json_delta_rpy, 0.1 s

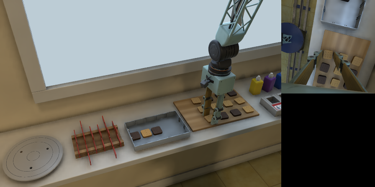R 647 49 39, 0 0 -100, 100 7 0, 52. Camera -145 655 873, 76 -26 -60, -33 -94 -1

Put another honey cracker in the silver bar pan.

{"arm": {"grip": 0.22}}
